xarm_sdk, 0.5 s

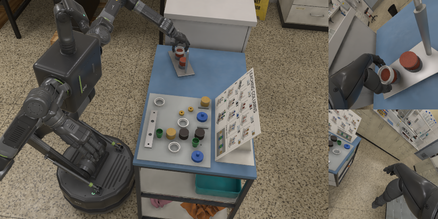R 301 -399 427, 0 0 -100, 100 0 0, 96, tips 15 -12 123, 21 106 124, 4 106 125, -13 107 122, -28 104 102. L 347 645 80, -7 10 -99, -84 -54 1, 62, tips 15 -8 124, 24 -85 125, 6 -85 125, -10 -42 58, -22 -40 52. Base. Camera 708 -855 1283, -18 63 -76, 95 32 3
right.set_servo_cartesian([301.0, -398.9, 427.2, -179.9, 0.2, 90.0])
right.set_gripper_position(850)
right.move_thumb(15.0, -12.0, 123.1)
right.move_index(21.1, 105.7, 124.2)
right.move_middle(3.9, 106.3, 125.3)
right.move_ring(-12.5, 106.7, 121.6)
right.move_little(-28.2, 104.4, 102.2)
left.set_servo_cartesian([346.8, 645.5, 80.0, 179.6, 6.8, -57.1])
left.set_gripper_position(548)
left.move_thumb(15.1, -7.8, 124.4)
left.move_index(24.2, -84.7, 125.3)
left.move_middle(6.4, -84.8, 125.3)
left.move_ring(-10.1, -41.9, 58.2)
left.move_little(-21.9, -40.4, 52.1)
base.move(0.0, 0.0, 0.0)

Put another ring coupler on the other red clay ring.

right.set_servo_cartesian([301.0, -398.6, 427.3, -179.9, 0.2, 90.0])
left.set_servo_cartesian([348.8, 587.9, 111.2, 179.8, 6.2, -56.5])
left.set_gripper_position(611)
left.move_thumb(15.1, -5.2, 124.4)
left.move_index(23.6, -89.1, 125.3)
left.move_middle(6.4, -89.2, 125.2)
left.move_ring(-10.1, -39.5, 64.4)
left.move_little(-21.1, -38.7, 59.5)
base.move(-0.1, -0.1, 0.0)
